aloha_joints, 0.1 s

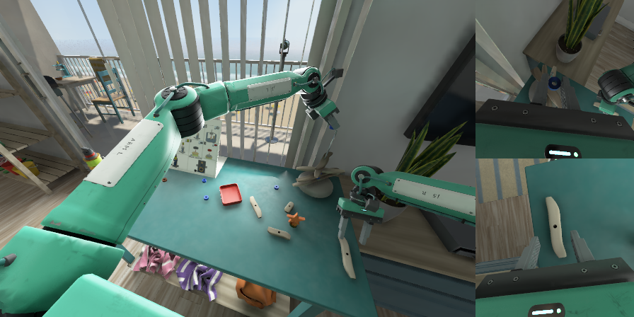R joints 95 44 -112 96 -65 92 -133, 522 -258 68, -52 0 -85, 0 100 0, 52. L joints 106 6 -95 58 -62 52 -20, 779 -149 343, 27 -66 -71, -93 -37 0, 21. Torso joints 554. Base. Head 17 36. Camera 166 24 600, 76 24 -61, 29 -96 -1
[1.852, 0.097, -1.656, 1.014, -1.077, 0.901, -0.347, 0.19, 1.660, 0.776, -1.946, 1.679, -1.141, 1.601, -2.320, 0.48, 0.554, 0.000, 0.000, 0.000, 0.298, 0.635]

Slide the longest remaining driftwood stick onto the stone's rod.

[1.846, 0.072, -1.653, 0.975, -1.075, 0.908, -0.361, 0.00, 1.660, 0.777, -1.947, 1.678, -1.141, 1.601, -2.320, 0.48, 0.554, 0.000, 0.000, 0.000, 0.298, 0.635]
